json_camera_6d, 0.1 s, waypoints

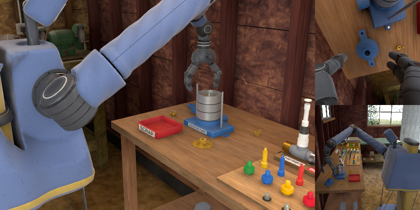R 213 -93 1688, 2 94 33, -97 10 -22, 111, tips 0 -68 177, 15 66 178, -15 66 178. Base. Camera 594, -2 -95 -32
{"arm": {"position": [0.213, -0.093, 1.688], "rotation": [0.242, 0.316, -0.917, -0.970, 0.099, -0.222], "gripper": 0.111, "thumb": [0.000, -0.068, 0.177], "index": [0.015, 0.066, 0.178], "middle": [-0.015, 0.066, 0.178]}, "base": [0.000, 0.000, 0.000]}

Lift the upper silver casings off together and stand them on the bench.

{"arm": {"position": [0.213, -0.133, 1.629], "rotation": [0.241, 0.314, -0.918, -0.970, 0.098, -0.221], "gripper": 0.114, "thumb": [0.000, -0.069, 0.177], "index": [0.015, 0.068, 0.178], "middle": [-0.015, 0.068, 0.178]}, "base": [0.000, 0.000, 0.001]}
